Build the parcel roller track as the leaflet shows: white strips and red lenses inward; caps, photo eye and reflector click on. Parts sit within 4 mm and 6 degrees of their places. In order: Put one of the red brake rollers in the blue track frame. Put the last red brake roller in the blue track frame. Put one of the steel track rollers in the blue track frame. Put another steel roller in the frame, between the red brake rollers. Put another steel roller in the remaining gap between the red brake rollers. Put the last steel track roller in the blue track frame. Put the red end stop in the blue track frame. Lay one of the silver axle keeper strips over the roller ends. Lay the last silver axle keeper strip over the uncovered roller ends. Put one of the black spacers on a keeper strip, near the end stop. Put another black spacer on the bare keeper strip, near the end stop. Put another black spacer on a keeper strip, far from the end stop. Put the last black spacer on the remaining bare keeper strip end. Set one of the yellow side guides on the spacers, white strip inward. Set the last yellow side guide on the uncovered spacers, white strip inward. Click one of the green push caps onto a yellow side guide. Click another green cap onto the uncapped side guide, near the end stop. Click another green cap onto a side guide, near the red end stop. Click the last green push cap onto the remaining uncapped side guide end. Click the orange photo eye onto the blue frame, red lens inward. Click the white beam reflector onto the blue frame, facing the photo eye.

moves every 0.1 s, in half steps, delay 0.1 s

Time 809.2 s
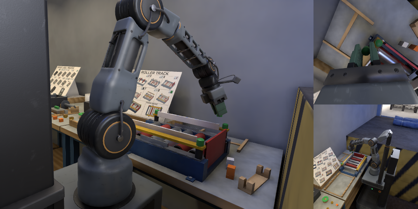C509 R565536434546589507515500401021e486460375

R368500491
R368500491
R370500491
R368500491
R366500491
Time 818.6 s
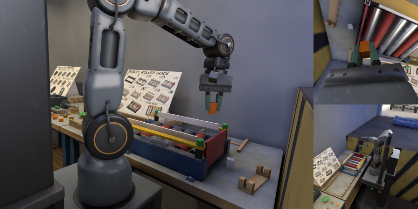C509 R546525401501600499401501511021e473457362

R420500606502458502500
R420500608502456502500
R422502608502458502500
R426502611502458502500
R429502613502458502500
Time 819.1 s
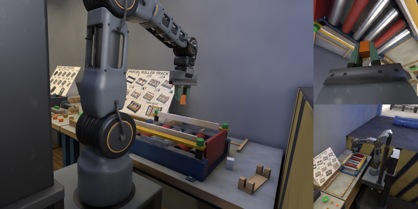C509 R524524429501600499404500472021e474457364

R431502613500460500500
R433504616500462500500
R435510616502464500500
R437528612502466502500
R443548605502468502500
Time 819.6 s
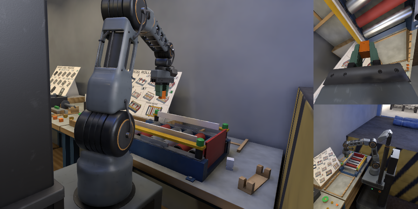C509 R506525460501600499421500439021e479460382

R453572586502470500500
R467590562502476500500
R481588536502482500500
R492574517502488500500
R497552506502494500500
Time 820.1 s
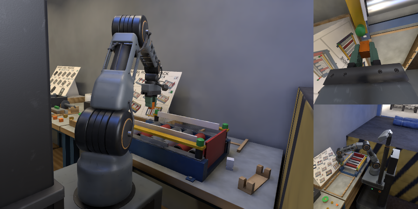C509 R495543480501600499438500422021e480468401

R500532502
R500516500
hold
hold
hold
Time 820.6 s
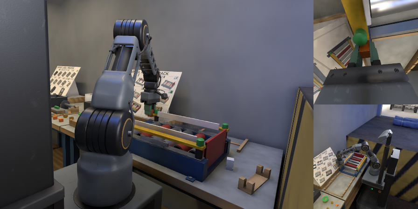C509 R495551481501600500440500420021e480470404

R500504500498498500500
R500510500498498502500
R500512500
R500512500
R500512500
R500512500
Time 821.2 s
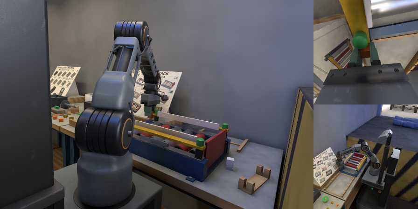C509 R495554481500600499441499420021e480471405

R500512500
R500514500
R500514500
R500516500
hold
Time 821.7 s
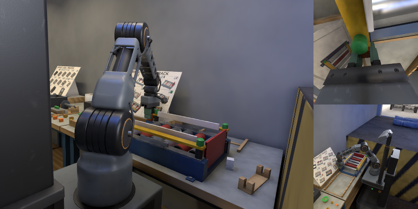C509 R495556481500600499441500420021e480471406

hold
hold
R500504500500500500500
R502494500
R502492500
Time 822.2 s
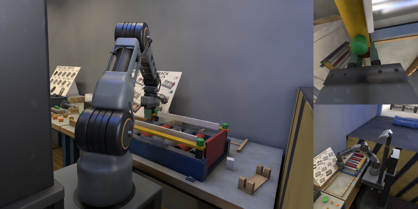C509 R495556481500600499441500420021e480471406

hold
R502492500500500498500
hold
hold
R502492500500500498510
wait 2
R500496498
hold
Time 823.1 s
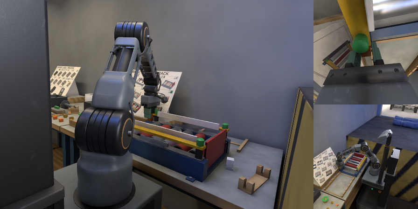C509 R495555481501600500441500420031e480471405

R500502500500500500500
hold
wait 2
R500476500
R503448496500500498512
R517422480
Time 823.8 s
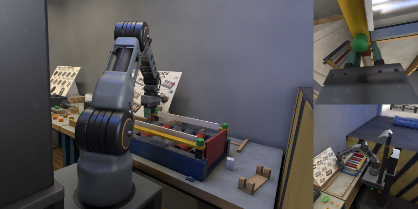C509 R495554481501600500441500420031e480471405

R536414459500500500500
R560430432
R578456410
R587476401
R587490399498504500500
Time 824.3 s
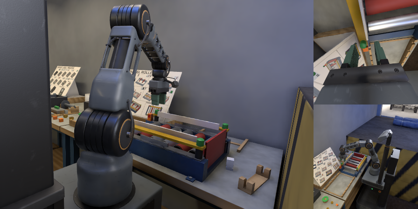C509 R507535467501600501441501420043e481463389

R587498397496518501500
R590500396495532503500
R589502398495544505500
R587502397493552505500
R587502397493558507500
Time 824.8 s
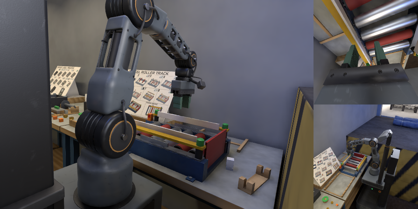C509 R531534439498600499424498434043e483459376

R587502397495562507500
R587502397495564509500
R587506397497566510500
R587518399497564508500
R580536404497560508500
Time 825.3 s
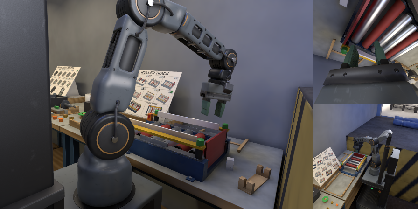C509 R555534411488599499402488487043e490460372

R564562420499554508500
R545584438501544506500
R521588465501532504500
R504576488500522502500
R496554499498512500500
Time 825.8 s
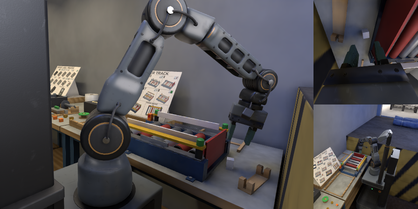C509 R569551392482598506407481531043e505465370

R496534501500506500500
R498516500
hold
hold
R496514501
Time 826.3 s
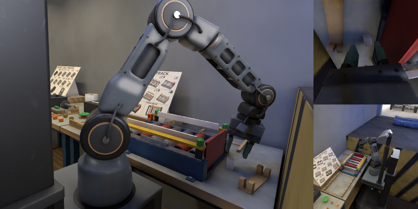C509 R568559392482598507409481537043e507466371

R492530503500502500500
R491538505
R493538503
R493532503
R496524501500500500460
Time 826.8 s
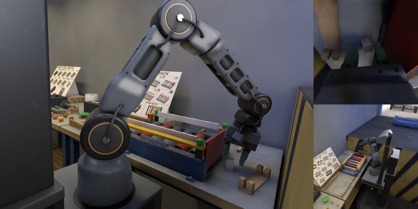C509 R567567392482598507410481538043e510468372

R498514502500500500460
R498506500500500500460
R498502500
R500500500500500500461
hold
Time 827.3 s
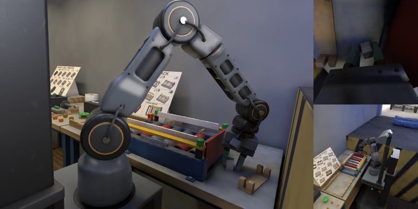C509 R566570393482598507410481538030e511468372

hold
hold
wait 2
R502480500
R502454498500498500500
R502424498498492498500
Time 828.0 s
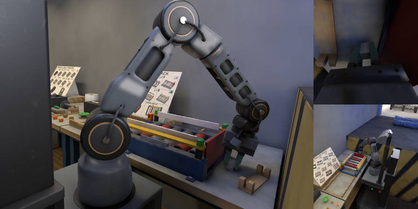C509 R566569393482598507410481538021e510468372

R500402500498486498500
R489386505498482498500
R477382509498478498500
R455386516498472498500
R434402523498470498500
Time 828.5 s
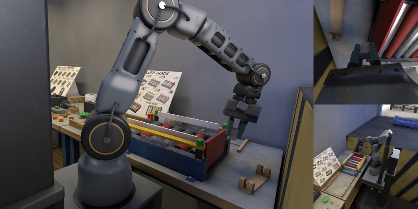C509 R564542394484599503405484525021e497462369

R411426532501468496500
R393450539501466496500
R385474542501464496500
R383492544500462498500
R380500545500462498500
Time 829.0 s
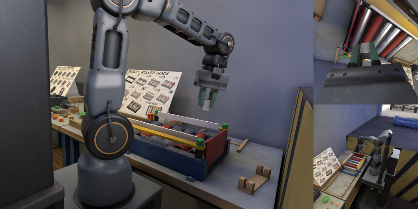C509 R543524401488599499401488498021e473457362

R380502545503462496500
R381502544503462496500
R380502545502462498500
R380502545502464498500
R380502545504464499500
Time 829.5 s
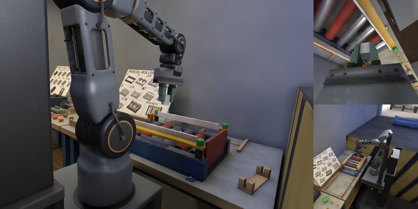C509 R507524415495600496409493459021e463459348

R378506545504466499500
R380514545504468499500
R387532544504468499500
R393552541504472499500
R415574532502476500500
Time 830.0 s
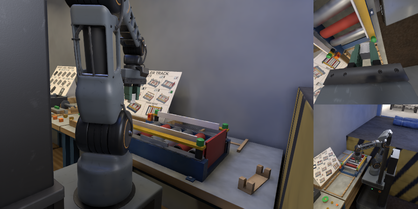C509 R475527427500600498427498432021e471459345

R440588524502480500500
R466584513502484500500
R483570506502488500500
R494550501
R498530500
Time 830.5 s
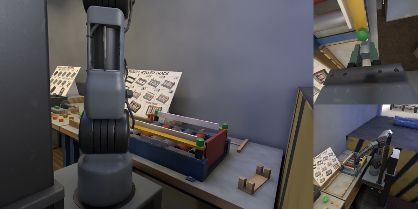C509 R461547432501600499440500420021e473457359

R500514500
hold
hold
hold
R500506500502500502500
R500510500
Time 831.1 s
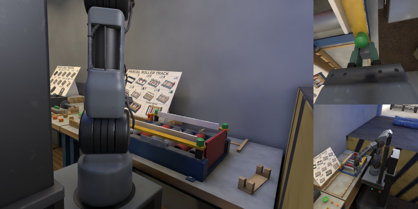C509 R461551432501600499440500420021e472457361

R500512500502500502500
R500512500
R500512500
R500512500
R500514500
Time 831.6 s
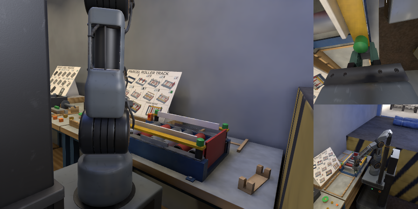C509 R461554432499600501440500420021e472457362

R500514500
R500512500
R500516500
R500516500
R500516500
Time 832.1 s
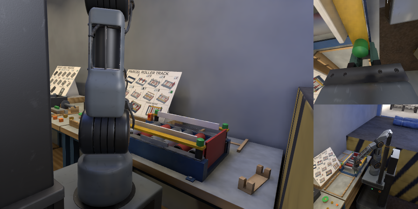C509 R461556432500600501440500420021e472457364

hold
hold
R500504500500500500500
R502494498500500498500
R502492498
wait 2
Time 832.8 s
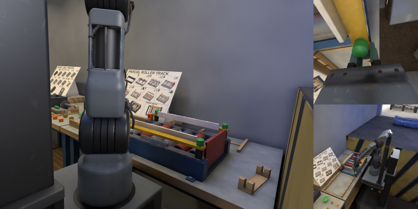C509 R461556432500600500440500420021e472458364

R502492498502500500510
hold
hold
hold
hold
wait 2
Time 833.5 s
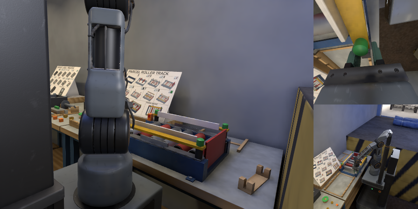C509 R461555432500600501440501420031e472457363

hold
R500478500
R500452500500500498540
R501428494500500498540
R502412486500500500540
R504408472500500500540
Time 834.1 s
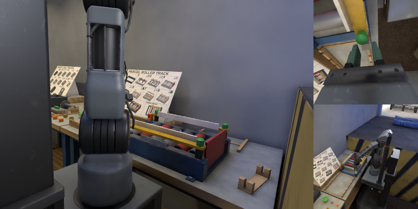C509 R461546432501600501440502420032e473457357

R508414461498500500540
R508430459498500500540
R506448460500500500535
R504466470
R503480482498500500500
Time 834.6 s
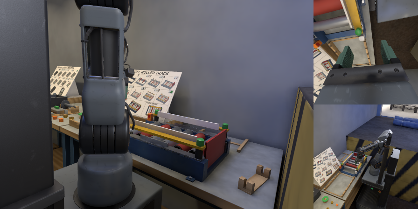C509 R462525422501600502440502420077e476461339

R501492494
R500498498
hold
hold
hold
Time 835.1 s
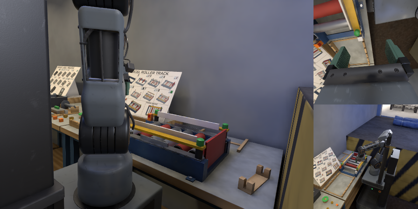C509 R463522420501600501440501420094e476462337

hold
hold
hold
hold
hold
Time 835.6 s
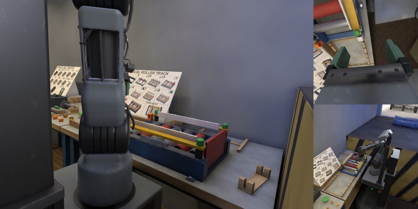C509 R463522420501600501440501420094e476462337

done
